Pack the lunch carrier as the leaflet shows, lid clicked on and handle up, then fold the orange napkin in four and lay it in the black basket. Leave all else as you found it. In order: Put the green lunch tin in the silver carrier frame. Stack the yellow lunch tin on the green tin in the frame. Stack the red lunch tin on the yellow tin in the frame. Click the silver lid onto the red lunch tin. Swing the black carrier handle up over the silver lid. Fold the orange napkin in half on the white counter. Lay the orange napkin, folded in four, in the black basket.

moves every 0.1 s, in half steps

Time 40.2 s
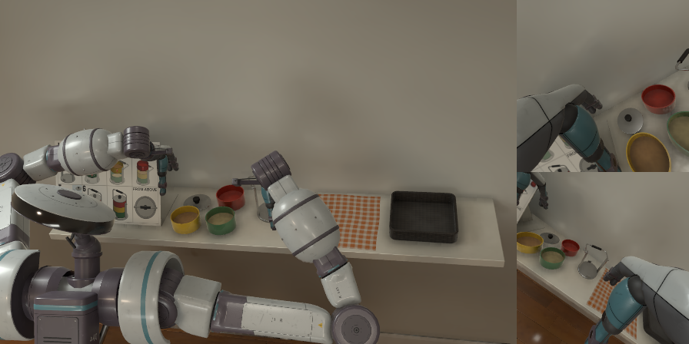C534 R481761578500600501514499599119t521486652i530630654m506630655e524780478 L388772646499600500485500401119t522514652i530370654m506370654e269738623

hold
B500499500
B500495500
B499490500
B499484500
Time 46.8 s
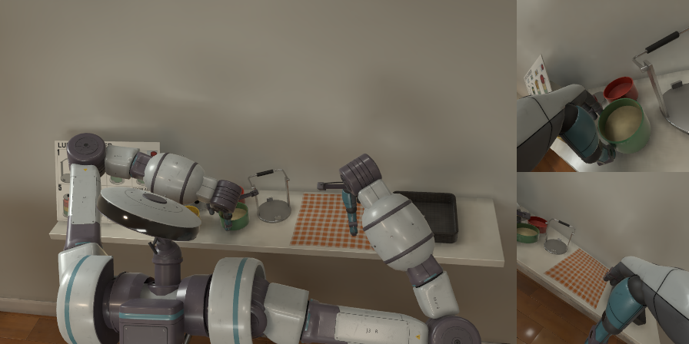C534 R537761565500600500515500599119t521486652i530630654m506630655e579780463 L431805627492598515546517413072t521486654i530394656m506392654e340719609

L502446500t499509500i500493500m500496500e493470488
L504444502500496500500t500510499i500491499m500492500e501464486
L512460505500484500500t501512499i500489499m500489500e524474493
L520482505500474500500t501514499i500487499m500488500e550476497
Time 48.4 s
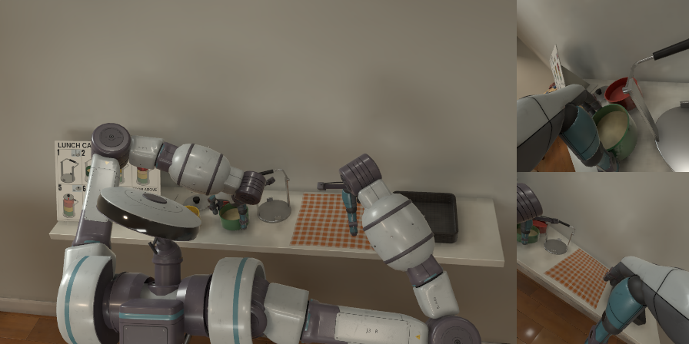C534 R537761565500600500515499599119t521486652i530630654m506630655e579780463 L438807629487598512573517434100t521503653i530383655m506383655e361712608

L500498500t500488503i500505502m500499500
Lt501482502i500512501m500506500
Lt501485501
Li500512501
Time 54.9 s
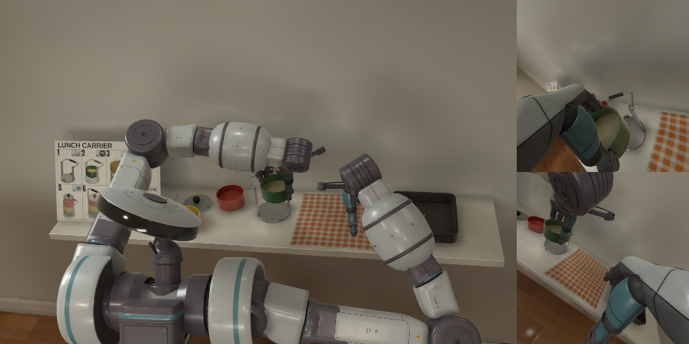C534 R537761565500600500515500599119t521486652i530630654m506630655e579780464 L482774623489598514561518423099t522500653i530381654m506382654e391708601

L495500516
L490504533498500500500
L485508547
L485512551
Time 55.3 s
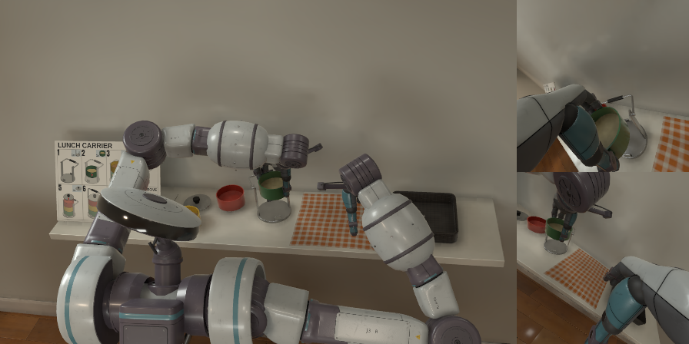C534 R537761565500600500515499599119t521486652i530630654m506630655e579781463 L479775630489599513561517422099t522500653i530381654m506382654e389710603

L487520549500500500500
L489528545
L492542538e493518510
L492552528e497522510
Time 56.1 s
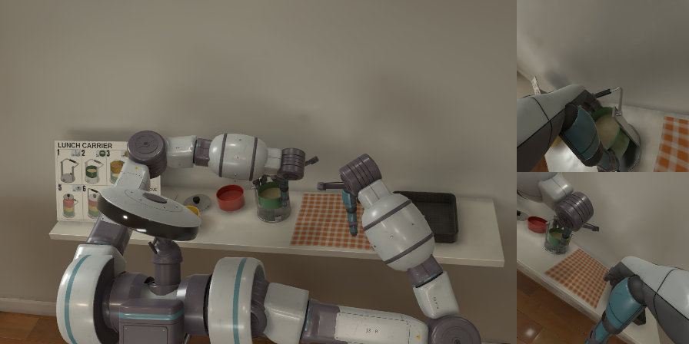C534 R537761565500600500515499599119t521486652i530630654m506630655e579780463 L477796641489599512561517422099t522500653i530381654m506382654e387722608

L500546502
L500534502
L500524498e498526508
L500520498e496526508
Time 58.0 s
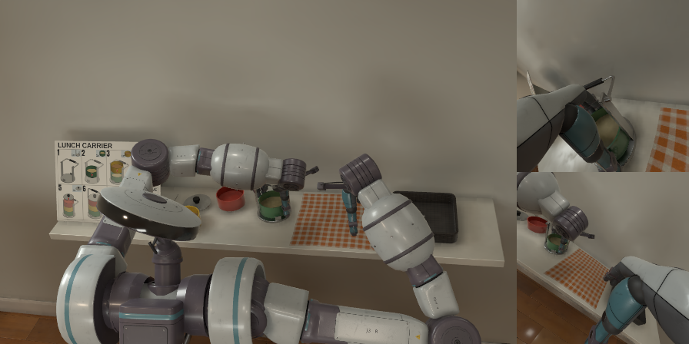C534 R537761565500600500515499599119t521486652i530630654m506630655e579780463 L477804641489599513561517422113t522509653i530374654m505376654e387731610

L500480500
L500460496e503464490
L505442482e501446484
L508430468e505452484
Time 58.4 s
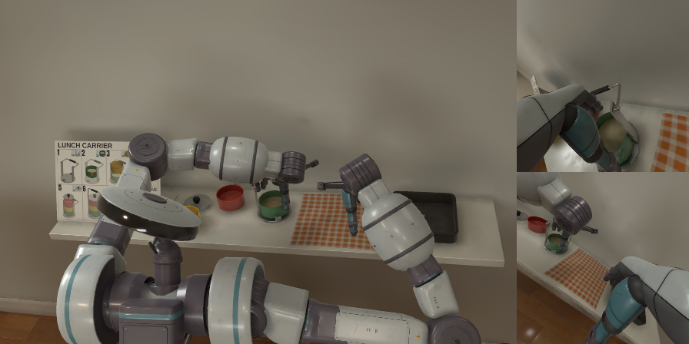C534 R537761565500600500515500599119t521486652i530630654m506630655e579780464 L477797640489599513561517422113t522508653i530375655m505376654e387724609

L508418468e501454484
L503410476e497448482
L489404487e488412467
L468410494t500502500i500498500m500498500e470400462
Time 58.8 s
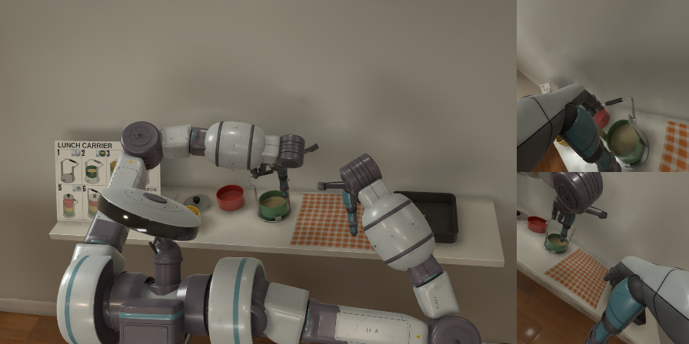C534 R537761565500600500515500599119t521486652i530630654m506630655e579780463 L476776635489599513561517422113t522509653i530375655m505376654e387711604

L434440496t500505499i500495499m500494500e435432482
L404478498e406470503
L388500501e391484508
L388504501e389490506
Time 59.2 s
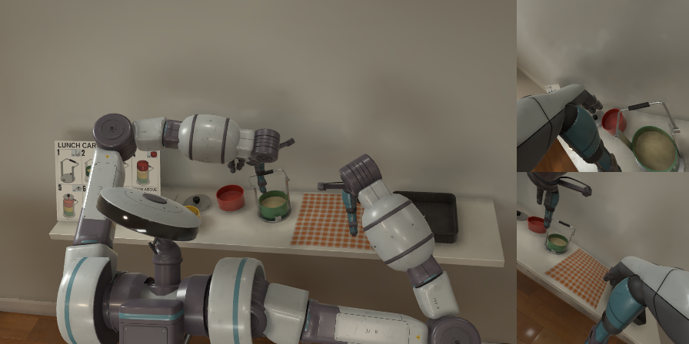C534 R537761565500600501515499599119t521486652i530630654m506630655e579781463 L456771634490599513561517422119t522513652i530372654m505370654e369701602

L390500498500500500500e392494502
L390500496e390496496
L388500497500500502500e392496490
L388502499e393502488
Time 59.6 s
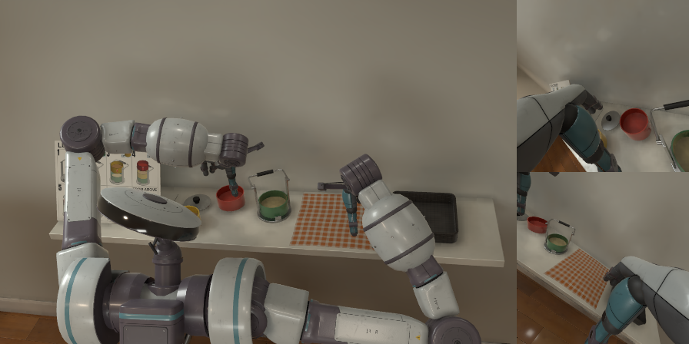C534 R537761564500600501515499599119t521486652i530630654m506630655e579781463 L433771633490599514560517422119t522513652i530372654m505370654e345700601

L390508500e393506484
L396520498e399510482
L410544497500500502500
L424566500
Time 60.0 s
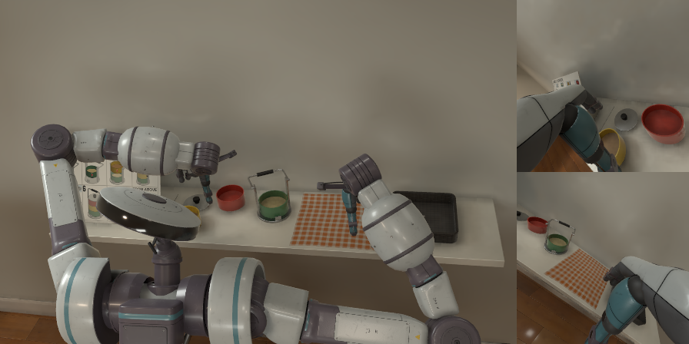C534 R537761564500600501515499599119t521486652i530630654m506630655e579781463 L412777633490598514560517422119t522513652i530373654m505370654e324703598

L434576500
L440568501e450536497
L454550499e460520494
L468530498
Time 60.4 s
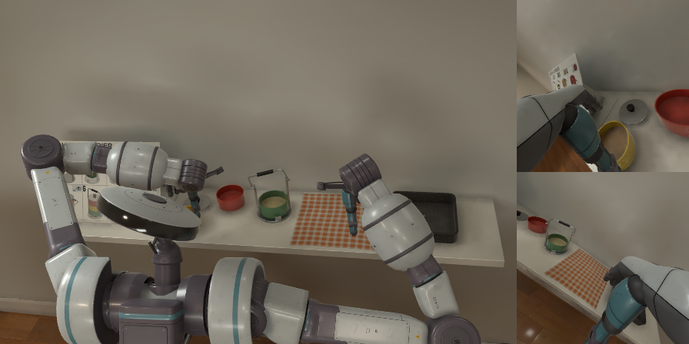C534 R537761565500600501515499599119t521486652i530630654m506630655e579781464 L400790633489599514560517422119t522513652i530373654m505370654e313710598

L484512497
L496506500500500500500
hold
hold
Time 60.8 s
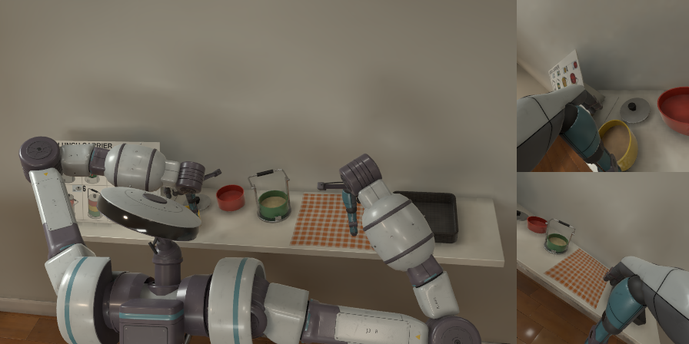C534 R537761565500600500515499599119t521486652i530630654m506630655e579781463 L399791633489598514560517422119t522513652i530373654m505370654e311712598

hold
hold
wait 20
L500518498
L500538498
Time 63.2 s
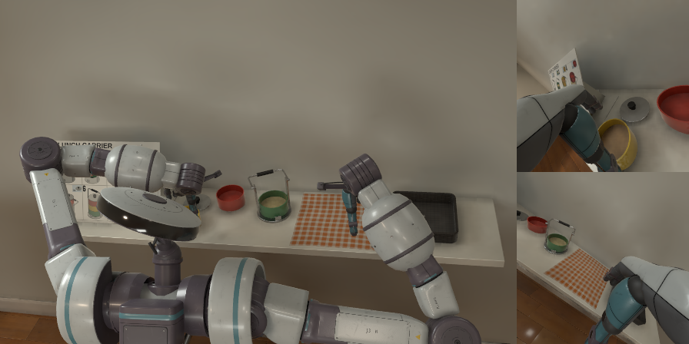C534 R537761564500600501515499599119t521486652i530630654m506630655e579780464 L399794633489598514560517422119t522513652i530373654m505370654e311712598

L502554500
L502558502t499494501i500501500m500502500e511528517
L500550502t499491501i500505500m500505500e511522513
L500536500t500488501i500507500m500509500e508514508
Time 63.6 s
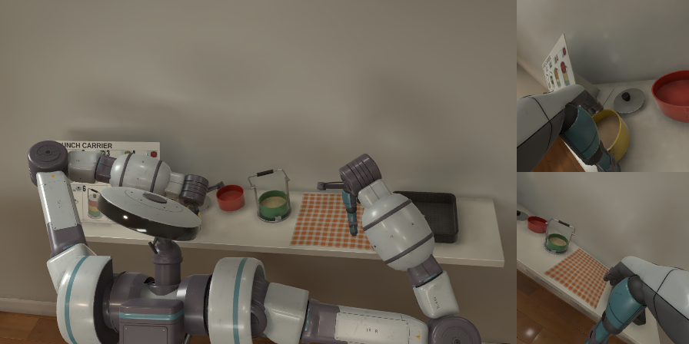C534 R537761565500600500515500599119t521486652i530630654m506630655e579780463 L399805633489598514560517422110t521506653i530378656m505373654e313718601

L500518498t500494500m500510500
Lt500498500i500494498m500511500
Lt500497501i500497500m500499500
Lt500489501i500503501m500499500
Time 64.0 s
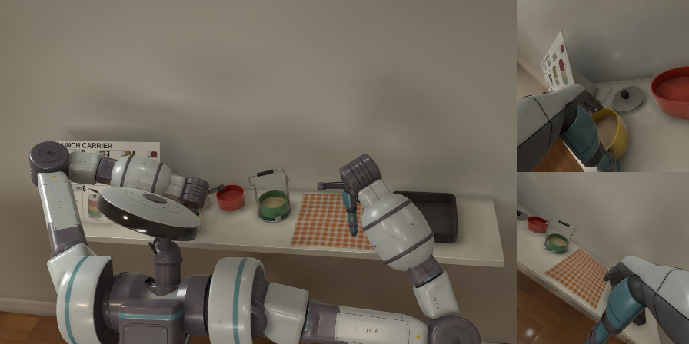C534 R537761565500600500515499599119t521486652i530630654m506630655e579780464 L399806633490599514560517422105t522503653i530375655m505380654e314719602

Lt500482502i500511503m500501501
Lt500483501i500510502m500504500
Lt501484501i499511502m501507500
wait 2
L500478500m500506500
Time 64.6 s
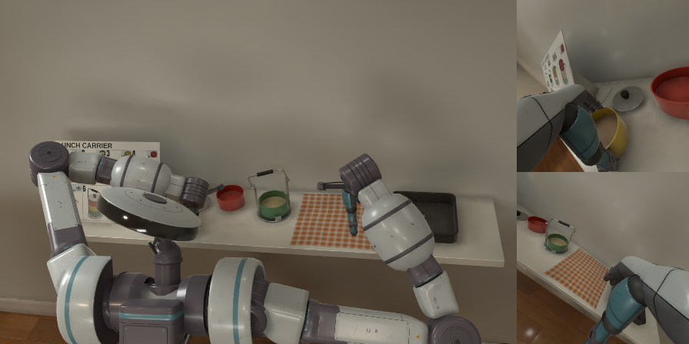C534 R537761565500600500515499599119t521486652i530630654m506630655e579780464 L399806633490599514560517422100t521499654i530378655m506380654e314719602

L502454500
L508424498e497458482
L516404497e505450480
L534394494e521446483
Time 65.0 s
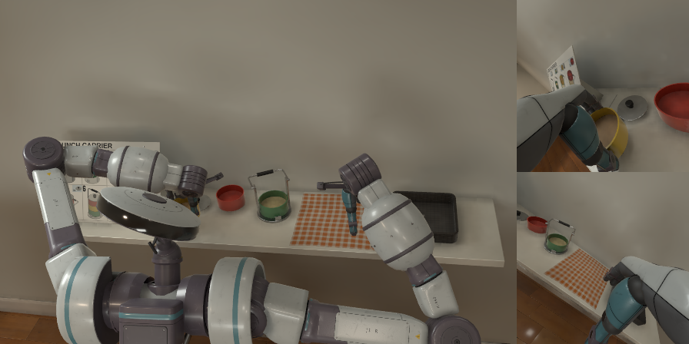C534 R537761565500600500515500599119t521486652i530630654m506630655e579780463 L401792633490598514560517422100t522500654i530378655m505380654e313712598

L548400493e539450490
L558404493500498500500e550448493
L562404494e554450493
L561404491e555450489
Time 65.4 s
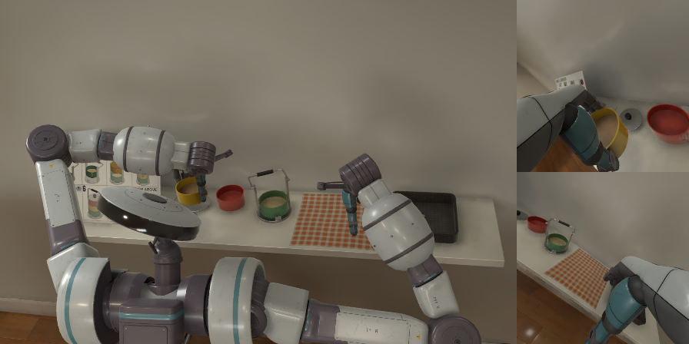C534 R537761565500600500515500599119t521486652i530630654m506630655e579780463 L412771631490598514561517423100t522500654i530378655m505380654e322701597

L561404491e555452487
L560404493500498500500e557454487
L562408494e559454485
L571414492e567458486
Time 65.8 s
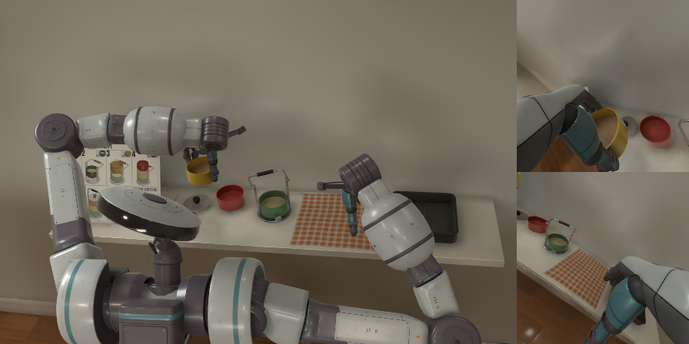C534 R537761565500600500515500599119t521486652i530630654m506630655e579780464 L425751630489599513562517423100t522500654i530378655m505380654e334691594

L579424489e577464488
L593446487500498500500e593472493
L603470488e604482496
L607502488e606498502
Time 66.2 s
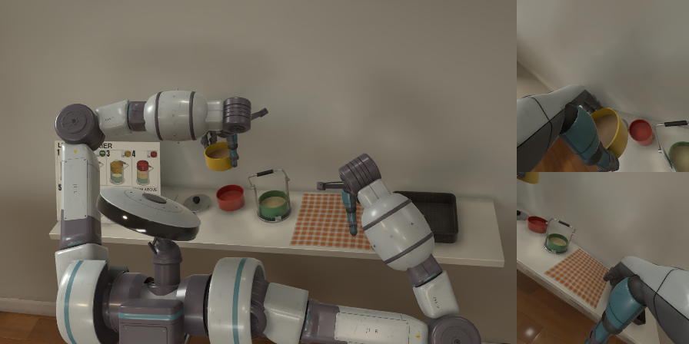C534 R537761564500600500515500599119t521486652i530630654m506630655e579780464 L444739627489599513563517424100t522500654i530379655m505380654e353685592

L601530490e602510506
L579562493502498500500e583524513
L554588493e561536520
L536602496e543544525
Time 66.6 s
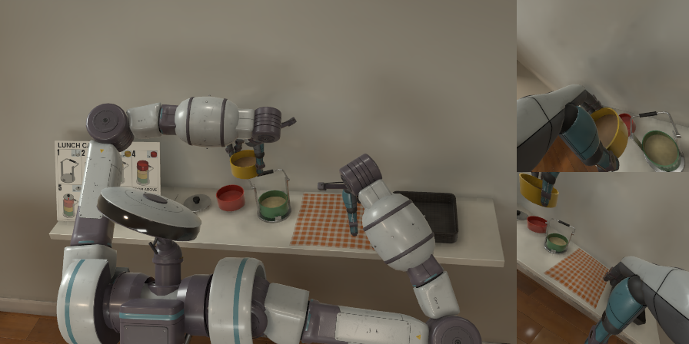C534 R537761564500600500515500599119t521486652i530630654m506630655e579780463 L462751625488598513563518425100t522500654i530379655m505380654e372689595

L530606498e537548526
L536596496e545546521
L544578495e551540513
L547544493e548530507
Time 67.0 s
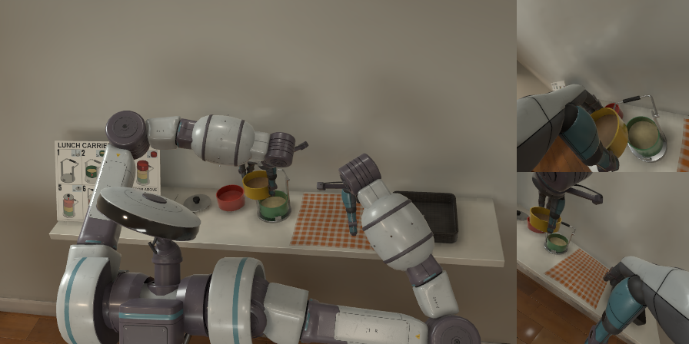C534 R537761565500600500515500599119t521486652i530630654m506630655e579780464 L470771625488598514563518425100t522500654i530379655m505380654e382699599

L538516494e534528508
L520500497t500483500i500509501e516520507
Le504510504
hold
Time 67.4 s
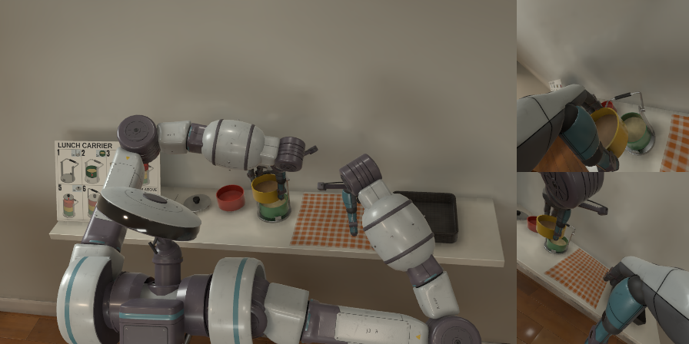C534 R537761565500600500515500599119t521486652i530630654m506630655e579780463 L475774624489598514563518425100t522500653i530379655m505380654e387703600

hold
hold
hold
hold
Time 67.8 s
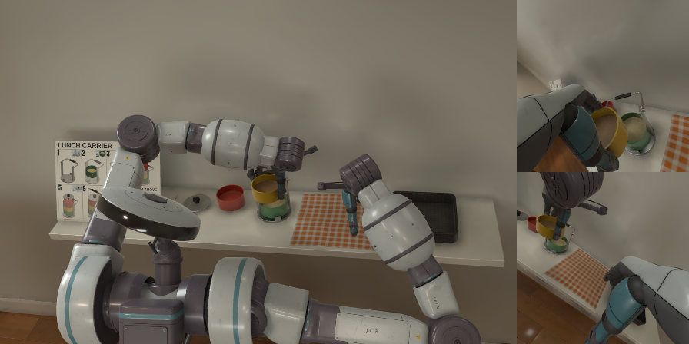C534 R537761565500600500515500599119t521486652i530630654m506630655e579780463 L475774624489598514563518425100t522500653i530379655m506380654e386703600

hold
hold
L518500503498500500500e514522507
L531502512e527538512
L530508530498500502500e527536510
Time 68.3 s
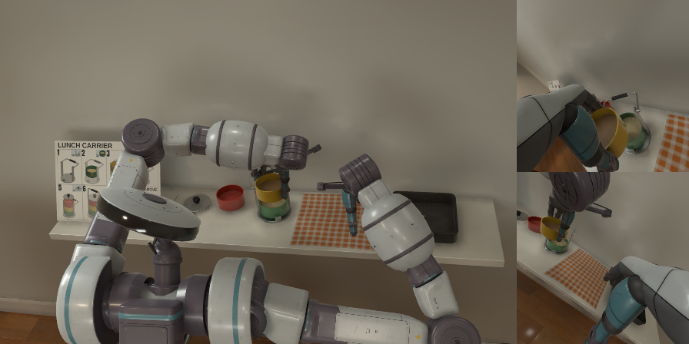C534 R537761565500600501515499599119t521486652i530630654m506630655e579780463 L479774625489599513563517424100t522500653i530379655m506380654e389707601

L517508545e516520505
L501514548
L489518547e487530517
L485528545500500498500e484552527
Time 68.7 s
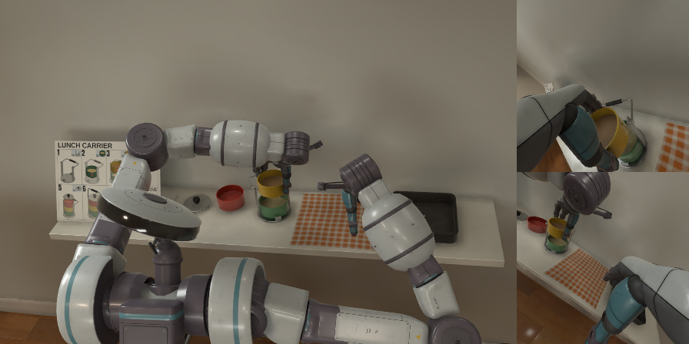C534 R537761564500600501515499599119t521486652i530630654m506630655e579780464 L480777634488599512563517424100t522500653i530379655m506380654e390713604

L488542541
L492550532
L497550518
L500542506
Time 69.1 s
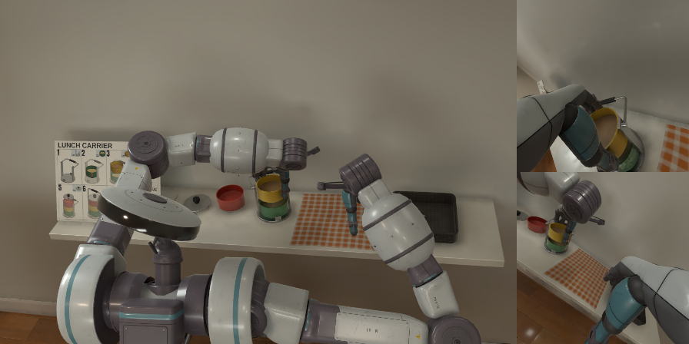C534 R537761565500600500515499599119t521486652i530630654m506630655e579780464 L478788641488599512563516424100t521499653i530379655m506380654e388722608

L498532500
L498526500e504508502
L500520500
hold
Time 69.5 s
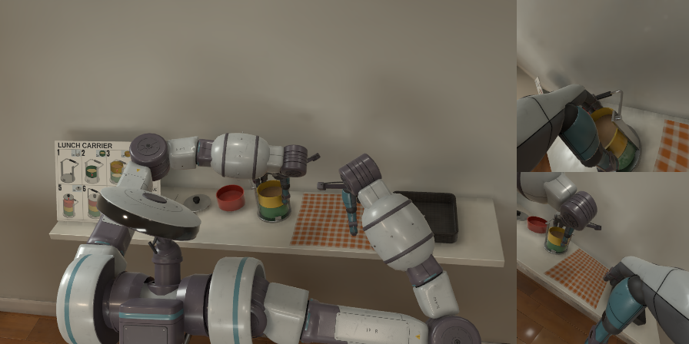C534 R537761565500600500515500599119t521486652i530630654m506630655e579780463 L478793641488599512563517424100t521499653i530379655m506380654e389725608

L500502500
hold
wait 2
L500500498t501488501i500506501m500504500
Lt500496500i500502500m500501500
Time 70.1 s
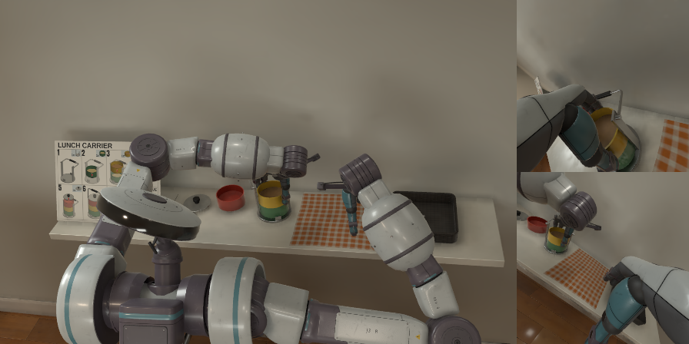C534 R537761565500600500515500599119t521486652i530630654m506630655e579780463 L478793641488599512563517424100t521500653i530379655m506380654e389725609

Lt500501500i500499500m500499500
hold
Lt500501500m500499500
Li500499500m500499500
Lt500503500i500497500m500497500
Lt500507500i500496499m500495500
Lt500507500i500496499m500497500
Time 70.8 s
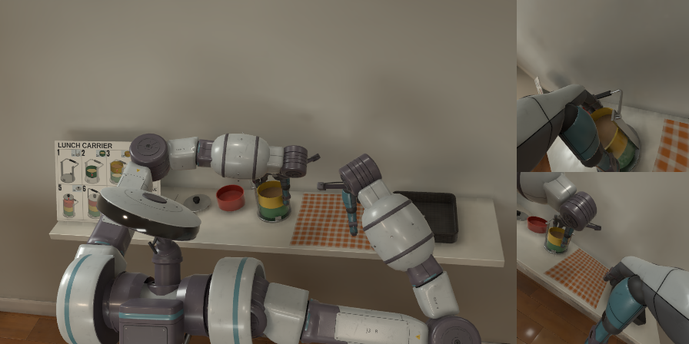C534 R537761565500600500515499599119t521486652i530630654m506630655e579780463 L478793641488599512563517424110t521505653i530374655m505376654e389725609

Lt500504500i499498500m500499500
L500496500i499500500m500501500
L500480500i500502501
L502458498i500503500
